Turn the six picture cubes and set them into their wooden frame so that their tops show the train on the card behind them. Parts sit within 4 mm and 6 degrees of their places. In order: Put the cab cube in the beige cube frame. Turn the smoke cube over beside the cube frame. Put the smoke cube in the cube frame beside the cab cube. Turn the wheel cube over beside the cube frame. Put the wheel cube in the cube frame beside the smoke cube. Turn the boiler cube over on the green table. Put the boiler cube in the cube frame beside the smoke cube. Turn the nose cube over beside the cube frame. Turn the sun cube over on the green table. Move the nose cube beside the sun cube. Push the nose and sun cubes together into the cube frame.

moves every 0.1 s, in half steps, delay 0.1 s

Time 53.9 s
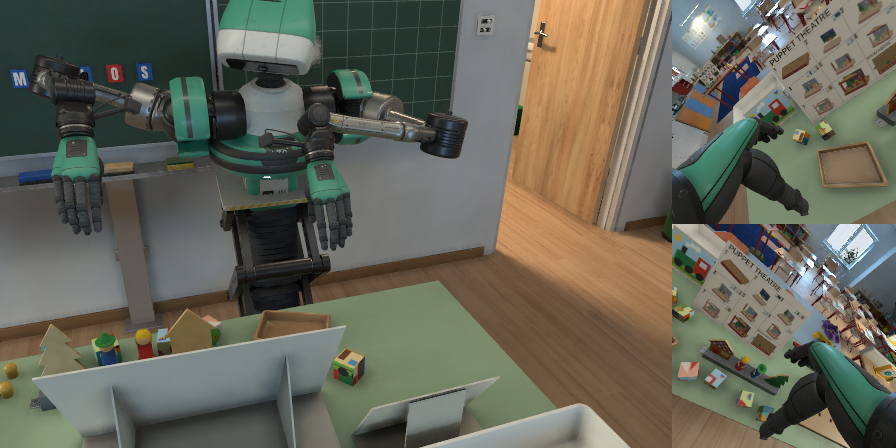C526 R393612484500600499528499404096t515488623i521606624m504606625r487607622l472604602e340574578 L496630502500600500471500596096t515512623i521394624m504394625r487393622l472396602e564599562

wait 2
Ri501500500r500489501l500498501
Ri502500500m501500500r500458494l502476507
Rm502500500r502436467l506446496
Rm502500500r503448447l507438468
Ri501500500r502475456l504461454
Rl502488462
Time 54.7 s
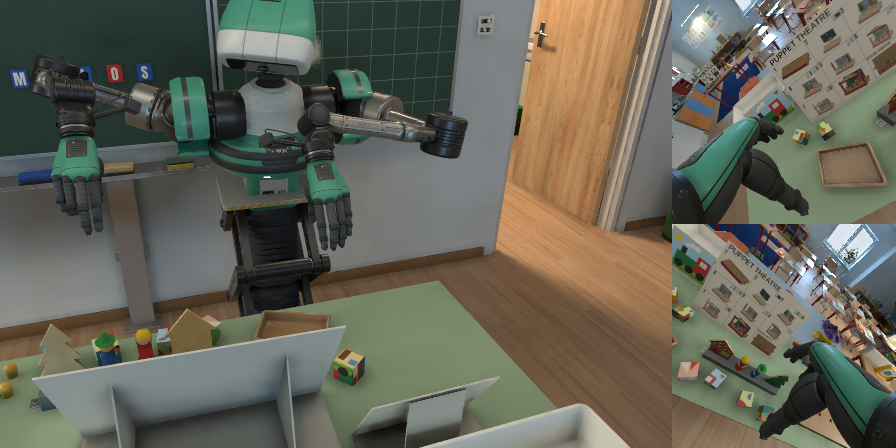C526 R393612484500600499528499404096t515488623i523606624m506606625r490540581l478542588e340574578 L496630502500600500471500596096t515512623i521394624m504394625r487393622l472396602e564599562

hold
Ri500498501r500501495l501500494
R501506506500494500500t500506501i500491501m500494500
R502516516500488500500t500511501i500486501m500488500
R504534530500474500500t500512501i500488500m500488500
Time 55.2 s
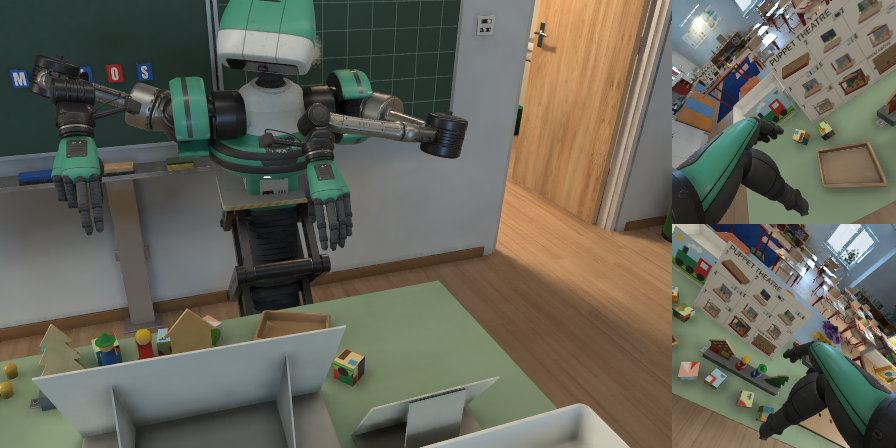C526 R393613485500600499532499405090t515493624i523596626m506601625r490540567l479539560e340574580 L496630502500600500471500596096t515512623i521394624m504394625r487393622l472396602e564599562

R510554545500460500500t500513500i500490499m500488500
R517574548500450500500t500511500i500496500m500489500
R522588543500442500500t500506500i500495500m500495500
R528598528502438500500t500502500i500499500m501500500
R536602515502436500500t500508500i500494500m500498500r500500498l500500499
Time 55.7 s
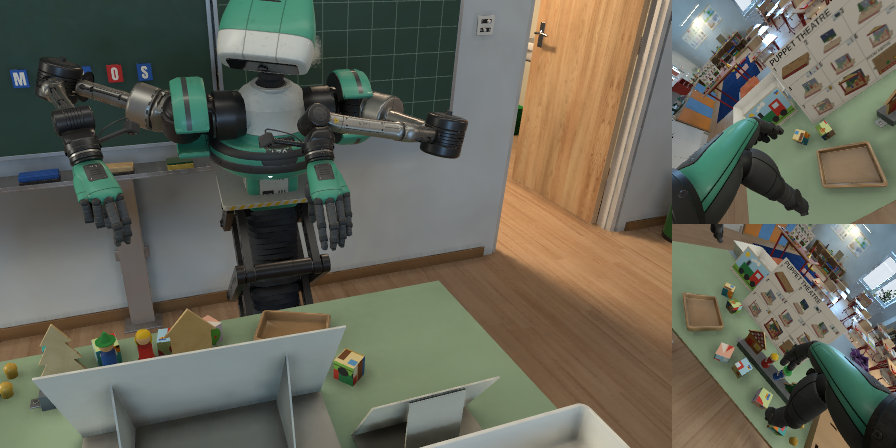C526 R397632496500600499569500427065t515507624i523586625m506587625r490540567l479539560e338579583 L496630502500600500471500596096t515512623i521394624m504394625r487393622l472396602e564599562

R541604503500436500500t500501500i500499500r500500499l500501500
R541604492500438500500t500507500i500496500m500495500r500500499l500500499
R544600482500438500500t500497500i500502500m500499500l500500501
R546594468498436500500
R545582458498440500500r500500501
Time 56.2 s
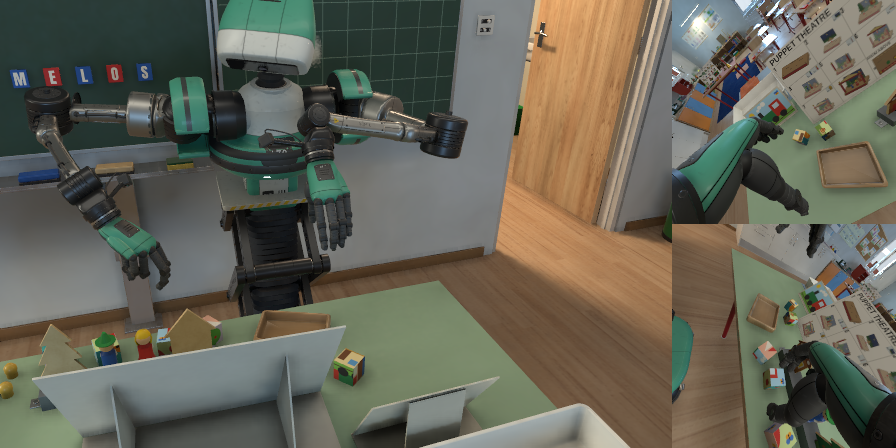C526 R410662493500600500599500485060t515510624i523585625m506585625r490540566l478539559e340597560 L496630502500600500471500596096t515512623i521394624m504394625r487393622l472396602e564599562

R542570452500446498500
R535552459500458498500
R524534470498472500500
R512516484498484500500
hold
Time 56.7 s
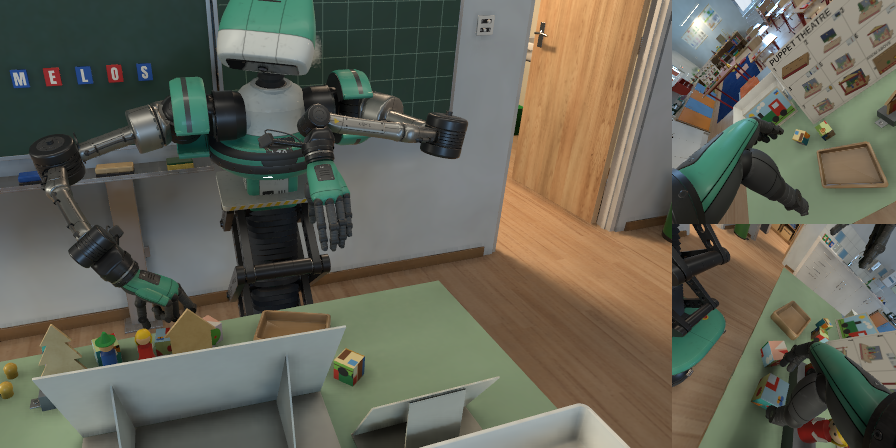C526 R418675483500600500598500520062t515508624i523585625m506585625r490540566l478539560e351613543 L496630502500600500471500596096t515512623i521394624m504394625r487393622l472396602e564599562

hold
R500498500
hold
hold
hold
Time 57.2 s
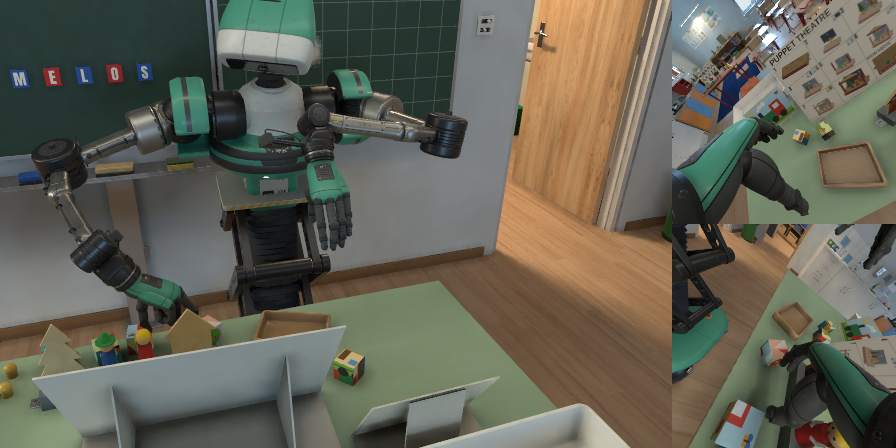C526 R419675483500600500598500520062t515508624i523585625m506585625r490540566l478539560e351613543 L496630502500600500471500596096t515512623i521394624m504394625r487393622l472396602e564599562

R484496502
R468494504500500502500
R452492506
R445490508498498500500
R451490509
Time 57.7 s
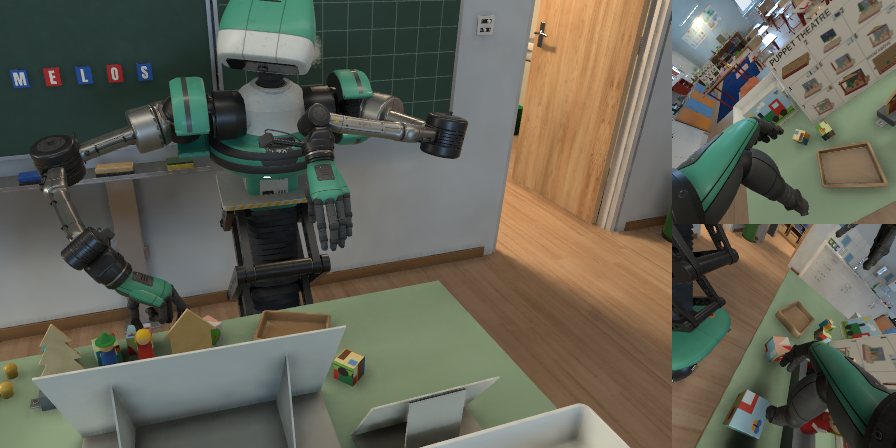C526 R411673484500600500598500520062t515508624i523585625m506585625r490540566l478539560e347610547 L496630502500600500471500596096t515512623i521394624m504394625r487393622l472396602e564599562

R463492507
R480496503
hold
hold
hold
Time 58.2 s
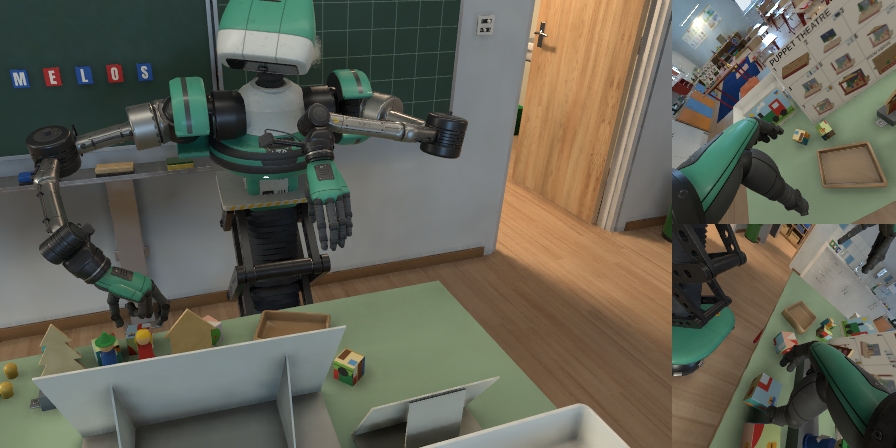C526 R404672485500600499598500521062t515508624i523585625m506585625r490540566l478539560e346608550 L496630502500600500471500596096t515512623i521394624m504394625r487393622l472396602e564599562

R500498500
hold
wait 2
R496508503
R490516503502498500500t500503500i500497500m500497500
R488526504t500505500i500498500m500498500r500500499l500500499
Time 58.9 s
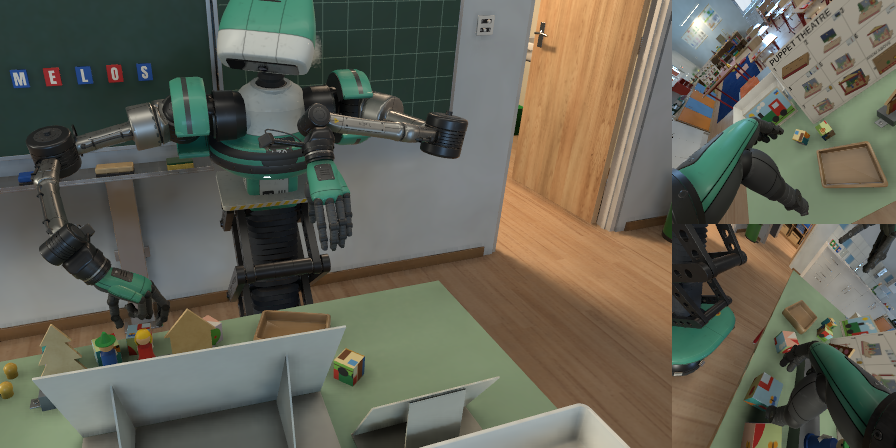C526 R403675485500600500598500522060t515509624i523584625m506584625r490540566l478539560e346608550 L496630502500600500471500596096t515512623i521394624m504394625r487393622l472396602e564599562

R490534503t500502500i500498500m500498500l501500500
R494530503t500503500i500498500m500498500
R498520502t500502500i500497500m500497500
R500510502t500508500i500492500m500492500
Rt500502500i500496500m500496500
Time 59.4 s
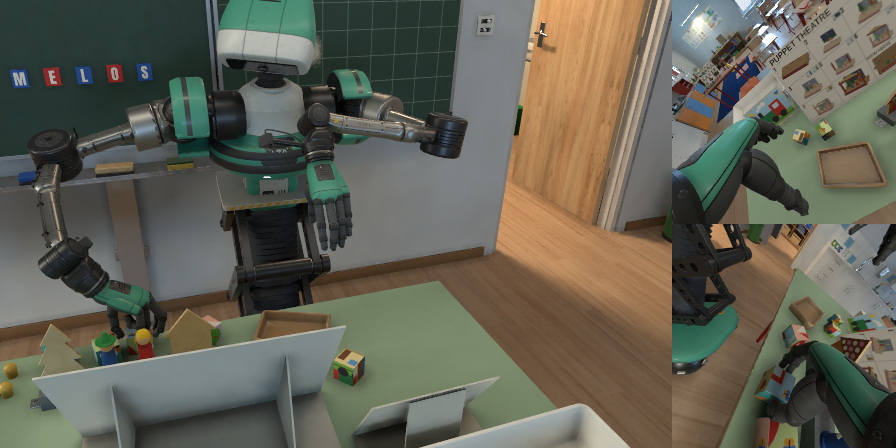C526 R402681486500600500598500522051t515514624i523580625m506580625r490540566l479539560e346610549 L496630502500600500471500596096t515512623i521394624m504394625r487393622l472396602e564599562

Rt500505500l500500499
Rt500509499i500496500m500496499r500500497l500500497
Rt501512498i500495499m500494498
Ri500494499r500500497
Rt501510498i500494499m500493499r500500497l501501497
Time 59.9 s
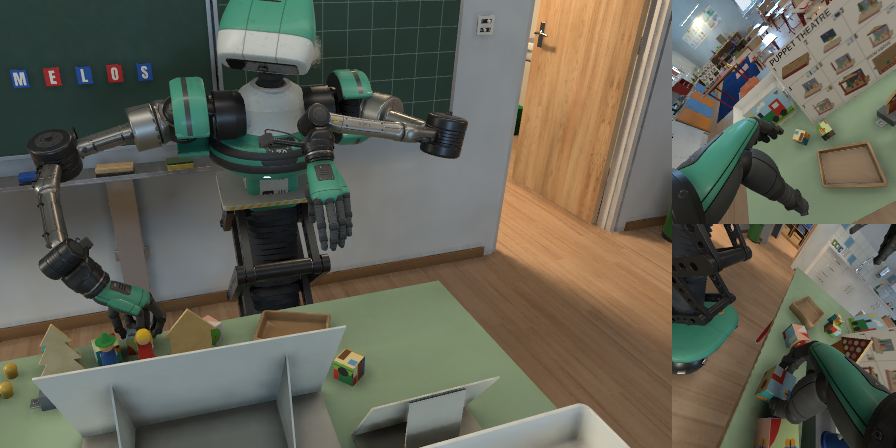C526 R402681486500600500598500522041t515520624i524576625m506576625r490540563l479539557e346610549 L496630502500600500471500596096t515512623i521394624m504394625r487393622l472396602e564599562

R500498500m500494499
R500490500r500500497
R502478500r500501497l500500498
R512462500
R529452502500504502500r500501497l500500498
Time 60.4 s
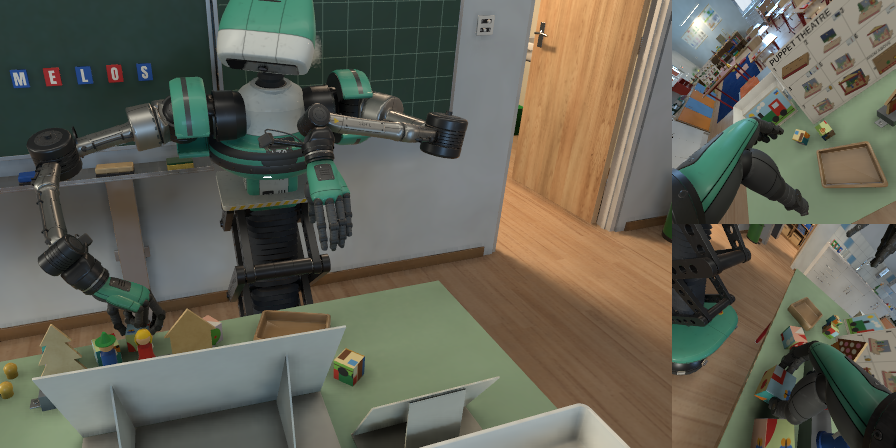C526 R403676486500600500598500522041t516520624i524575625m506575625r490541559l479540553e346609550 L496630502500600500471500596096t515512623i521394624m504394625r487393622l472396602e564599562

R553452507500508502500
R580458509500510500500
R602468510500512498500r500501499l500501499
R615476513500514498500e522514469
R621486514500514500500e529518462
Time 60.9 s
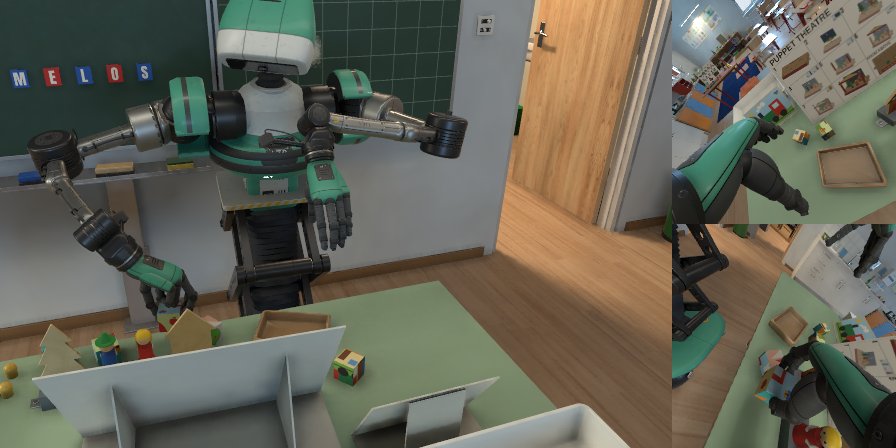C526 R429666489499600500599501511041t516520624i524575625m506575625r490542557l478541551e349610545 L496630502500600500471500596096t515512623i521394624m504394625r487393622l472396602e564599562

R623492514500514500500r499501499l500501499e538524454
R623498516502516500500
R621502516500516498500
R615502515500514498500
R605504514500514500500
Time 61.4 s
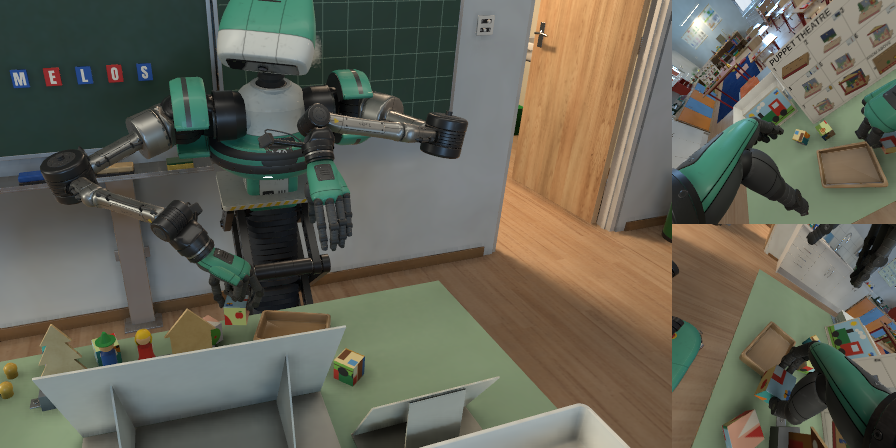C526 R458666492499600501600501498041t516520624i524575625m506575625r490543556l478542551e362618532 L496630502500600500471500596096t515512623i521394624m504394625r487393622l472396602e564599562

R580512511500512500500
R556520509
R529522504500504498500
R508518501
R500512502
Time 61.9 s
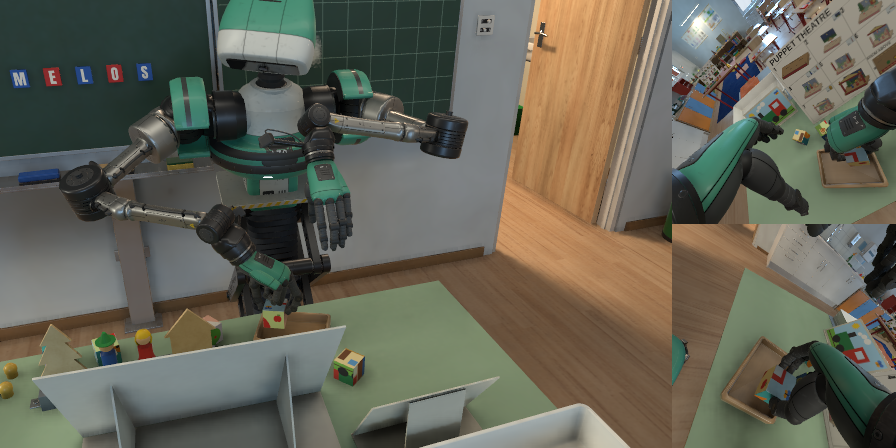C526 R472670494500600501600500492041t516520624i524575625m506575625r490543556l478542551e371623528 L496630502500600500471500596096t515512623i521394624m504394625r487393622l472396602e564599562

hold
hold
hold
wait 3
R491504495498498498500
R487510492497498496500
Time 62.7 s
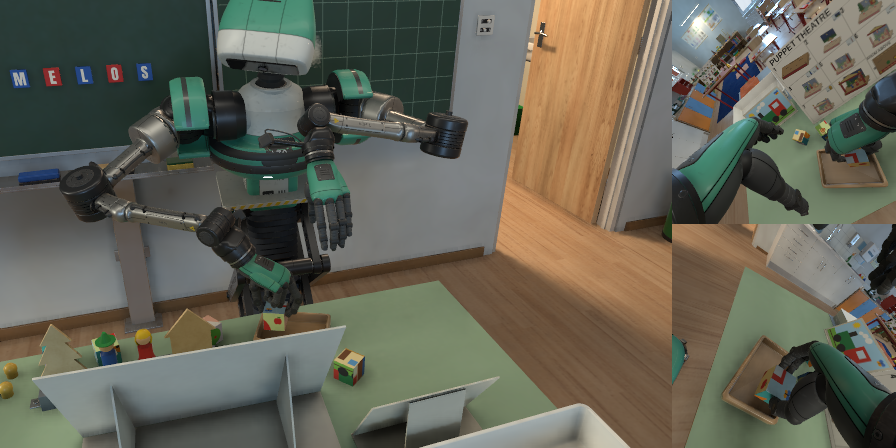C526 R471671494500600500600500492041t516520624i524575625m506575625r490543556l478542551e370623528 L496630502500600500471500596096t515512623i521394624m504394625r487393622l472396602e564599562

R489510495
R496508499
R500508500
R500508500
R500514500
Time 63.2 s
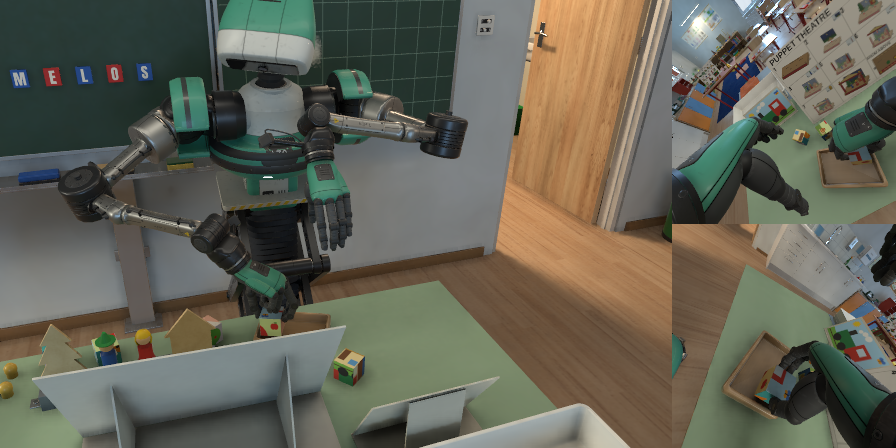C526 R470674493502600500600498493041t516520624i524575625m506575625r490543556l478542551e369624529 L496630502500600500471500596096t515512623i521394624m504394625r487393622l472396602e564599562

R498522500
R496520497
R491514493
R491508493
R491504493e496492499
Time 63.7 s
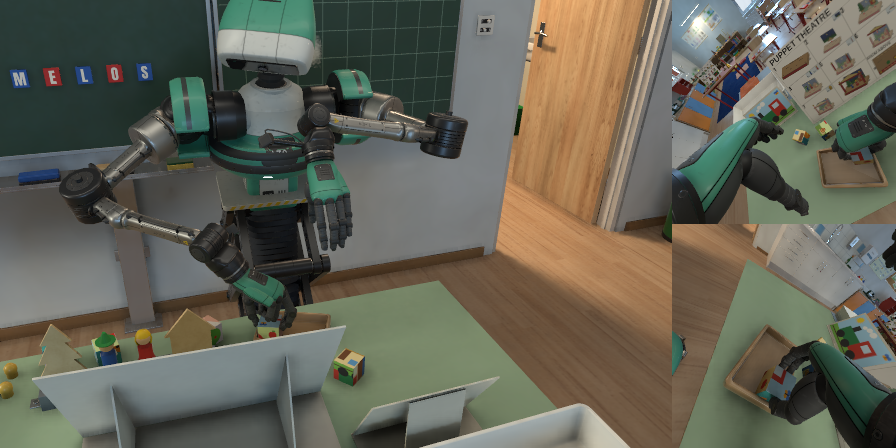C526 R468679491502600500600498493041t516520624i524575625m506575625r490543556l478542551e369625530 L496630502500600500471500596096t515512623i521394624m504394625r487393622l472396602e564599562

R496504497
R498504498
hold
hold
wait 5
R500502500t500505500i499497500m500497500 L515498504
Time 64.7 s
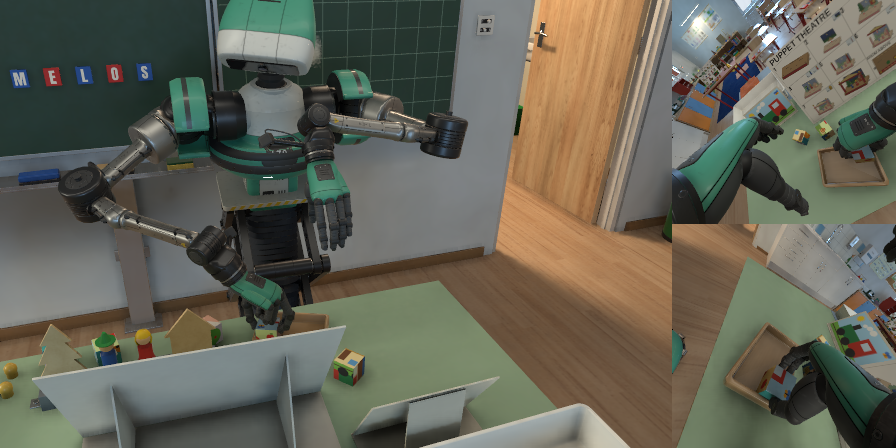C526 R468679491501600500600499493041t516520624i524575625m506575625r490543556l478542551e369624530 L496630502500600500471500596096t515512623i521394624m504394625r487393622l472396602e564599562

Rt500499500i500499500m500499500 L532498510
Ri500501500m500501500 L557500517
Rt500499500i500502500m500502500 L580500522
Rt500498500i500503500m500503500 L599500527e564500584
R500498502t500497500i500503500m500503500 L605500530
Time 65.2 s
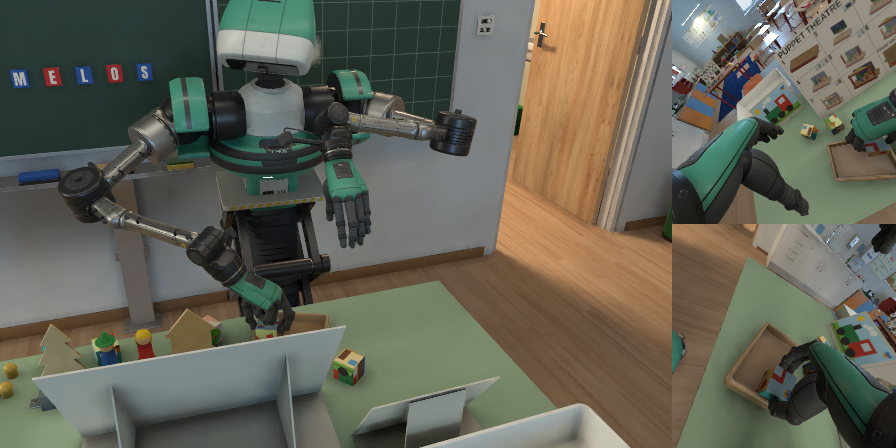C526 R468680491501600500600499493045t516518624i524578625m507578625r490543556l478542551e369624530 L513630507500600500471500596096t515512623i521394624m504394625r487393622l472396602e576600576

R500488502t500494500i500504500m500504500r500500503l500499503 L599498529
R500478502r500499504 L586500527
R500460498r500498507l501498506 L565500517
R500448498500500502500i500501500m500501500l501499504 L540500511
R499440492r500500504l500500503 L519498506
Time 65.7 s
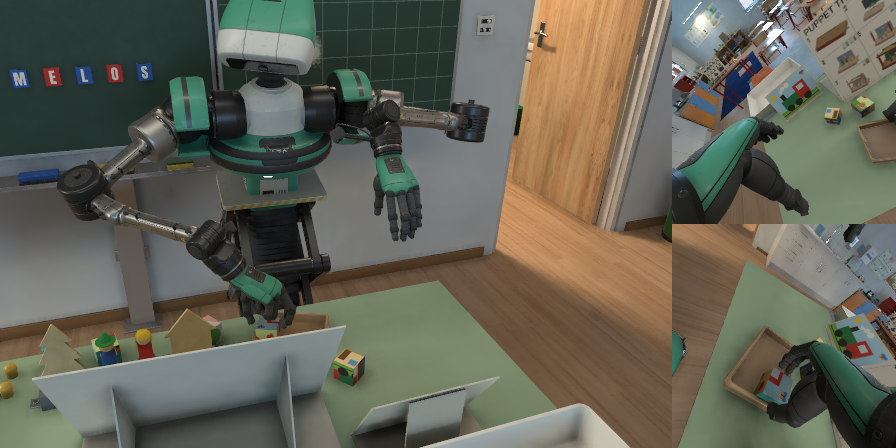C526 R468673491501600500600499492054t516512624i524581625m507582625r490541561l478540555e368622529 L533630513500600500471500596096t515512623i521394624m504394625r487393622l472396602e585600596

R496440484498498502500t500498500i500502500m500502500r500500502l500500502 L506498501
R484452470498496502500t499496500i500504500m500504500r500500502
R472468455494494501500i500503500
R449486454488486500500r500500502l501500501
R428498463480478499500t500499500
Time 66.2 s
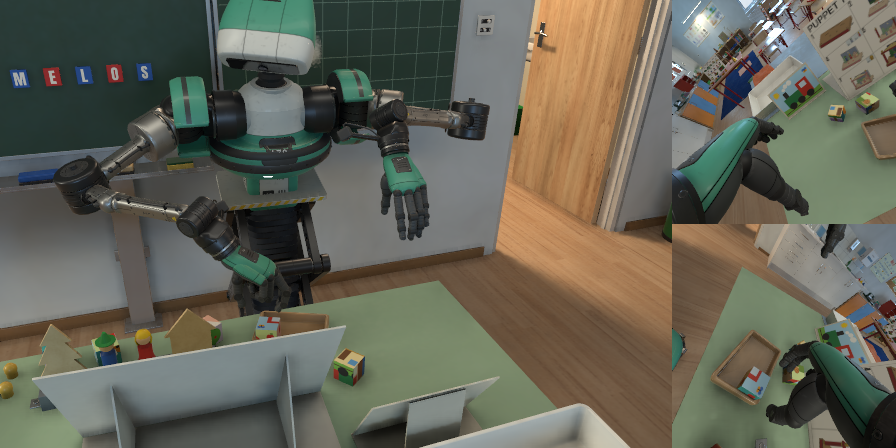C526 R463661483500600496600500497061t515509624i524585625m507585625r490541565l478540558e367618528 L534630513500600500471500596096t515512623i521394624m504394625r487393622l472396602e586600597

R414504491471468496500
R410504518463460493500l500499501
R418504535458456488500
R431504544457452484500
R446506546459450479500
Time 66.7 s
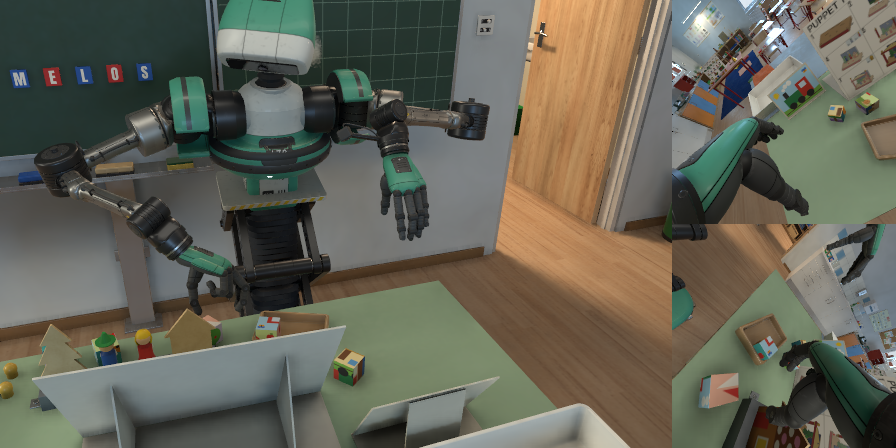C526 R440662486517592464593497536062t515508624i524585625m507586625r490541566l478539560e348611546 L534630513500600500471500596096t515512623i521394624m504394625r487393622l472396602e586600597

R456506544459448477500
R461508542461450477500
R463512537465454477500
R470522530471464482500
R479532523478474487500
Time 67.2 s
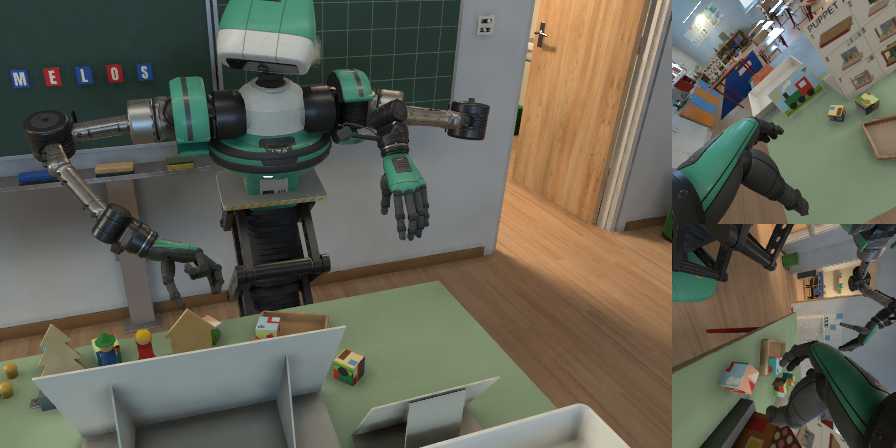C526 R431664496553569451568499573062t515508624i524585625m507586625r490541566l478539560e341599559 L534630513500600500471500596096t515512623i521394624m504394625r487393622l472396602e586600597

R490540513489484491500 L500500500
R497544504496492497500
R500534502
R500522500
hold
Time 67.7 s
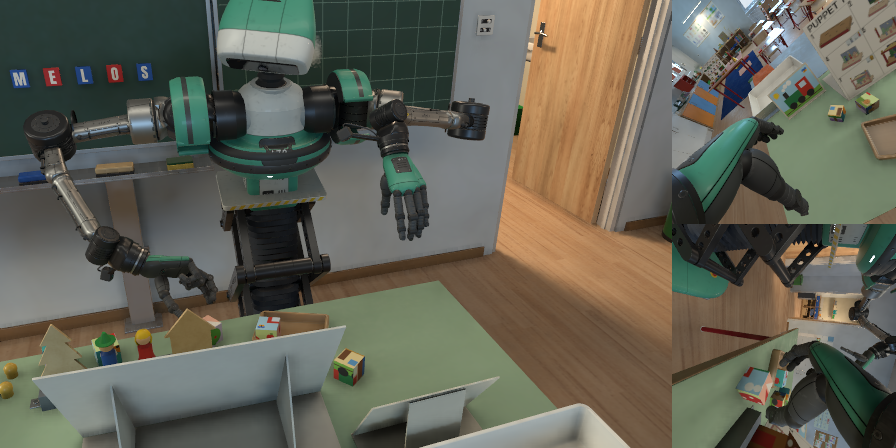C526 R430673498560564452562500578062t515508624i524585625m507586625r490541566l478539560e341603558 L534630513500600500471500596096t515512623i521394624m504394625r487393622l472396602e586600597

R498504500
R500500500
hold
hold
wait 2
R505506495
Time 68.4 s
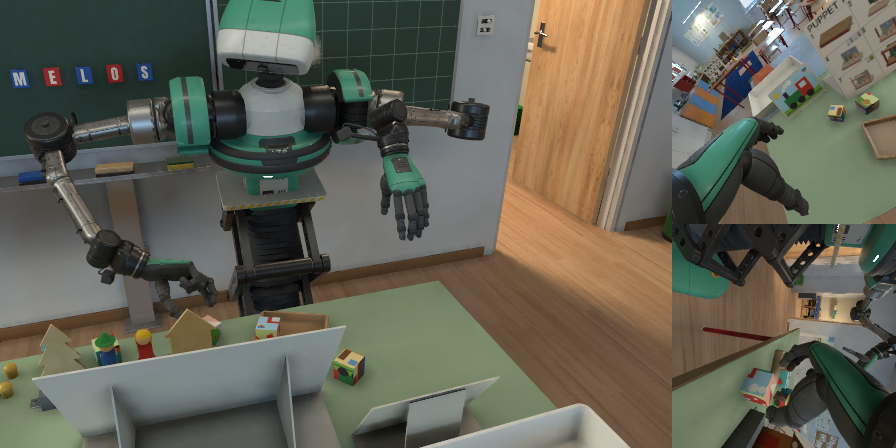C526 R430674497560564452563500578062t515508624i524585625m507586625r490541566l478539560e341603557 L534630513500600500471500596096t515512623i521394624m504394625r487393622l472396602e586600597

R511516490t500503500i500497500m500497500
R515526488t500505500i500498500m500498500
R515534488500498502500t500509500i499496500m500496500r500500498l501501498
R511530492t500501500i500499500m500499500r500499500l501500500
R507522495500500500500t500501500i500497500m500497500
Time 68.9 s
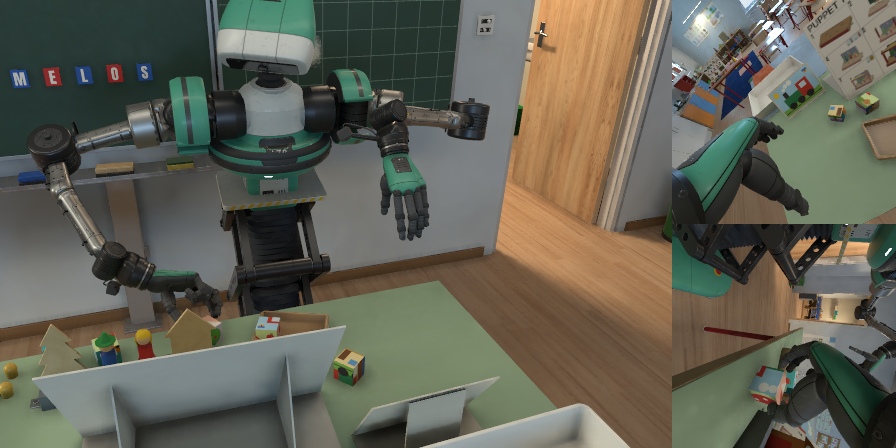C526 R433681495560565453562500579052t515514624i523582625m507582625r490540565l479539559e344610554 L534630513500600500471500596096t515512623i521394624m504394625r487393622l472396602e586600597

R504512497t500504500i500493500m500493500r500500501l500500501
Rt500504500i500490500m500489500
Rt500504500i500495500m500495500
Rt500504500i500496500m500495500
Rt500503500i500499500m500499500
Rt500507499i500497499m500497499r500500498l500500498
Rt501512498i499495499m499496498r500500497l501500497
R500498500
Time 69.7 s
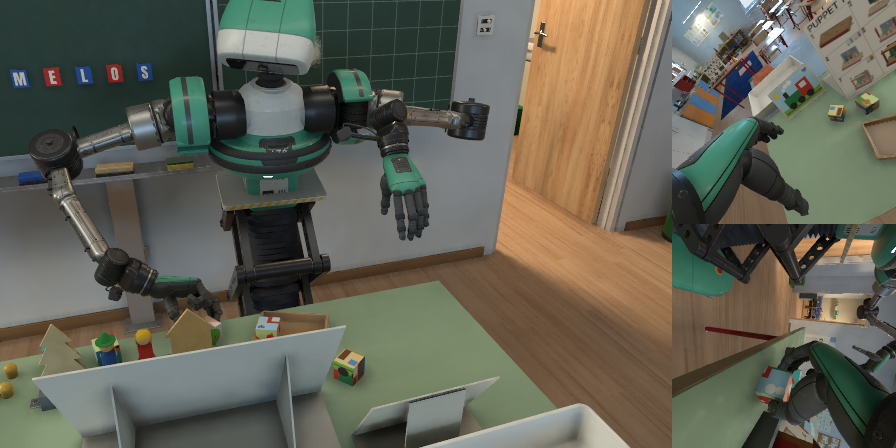C526 R434682494560565453562500578042t515517624i524574625m507574625r490540565l478539559e344611553 L534630513500600500471500596096t515512623i521394624m504394625r487393622l472396602e586600597

R500490500t501512498i499494499m500494498r500500497l501501497
R500478500r500500497
R500460500i500493499l500500498
R502448500r500500497l500500498
R508444503507504505500
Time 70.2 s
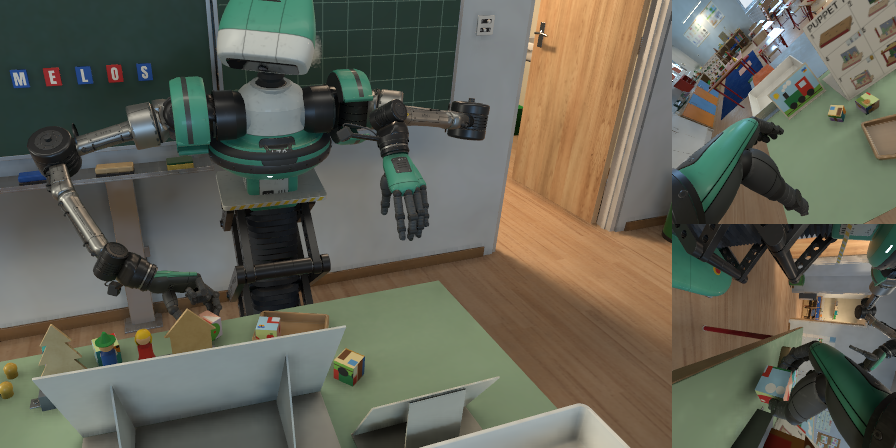C526 R434675494560565452562500578040t515518624i524574625m507574625r490540561l479540554e343608555 L534630513500600500471500596096t515512623i521394624m504394625r487393622l472396602e586600597

R517448504513510510500r500501497l500501498
R529460506525516519500
R540474509534522528500e514510472
R550484509541528533500m499494499r500501498l500501498
R556490509545532536500
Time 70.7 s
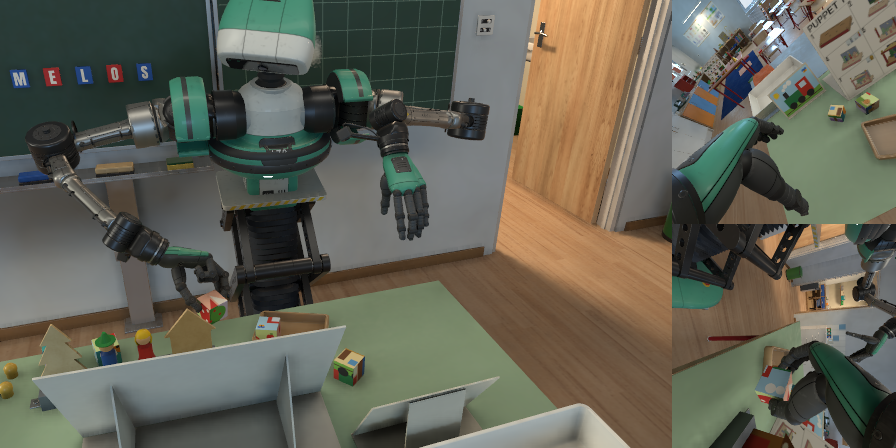C526 R441666496536586463575497566040t515518624i524574625m507574625r490541558l478541552e346608549 L534630513500600500471500596096t515512623i521394624m504394625r487393622l472396602e586601597

R558496510549532536500
R562496512551532533500
R569498515554532529500r500502499
R575498514556532527500
R579500514556532523500
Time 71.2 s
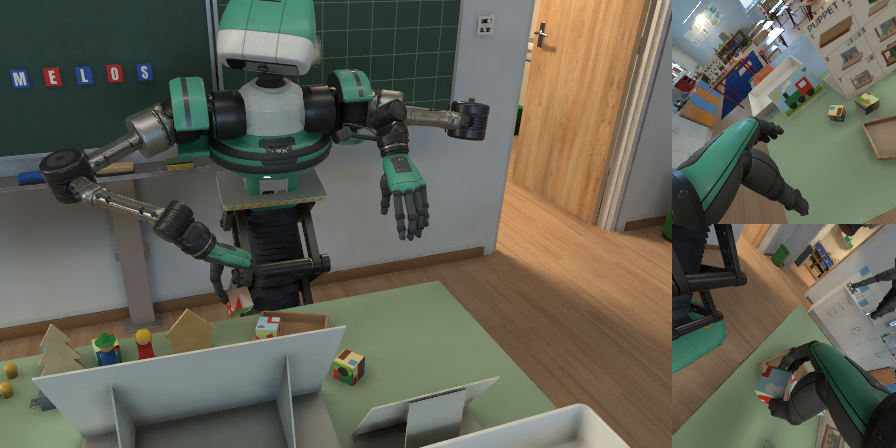C526 R458666501501600504592497539040t515518624i524574625m506574625r490543556l478542551e365619530 L534630513500600500471500596096t515512623i521394624m504394625r487393622l472396602e586601597

R581500517555532519500
R585502519552530515500e581518461
R592502522548528514500e580516467
R598502525540524509500e579520475
R602502527533520506500e578522483
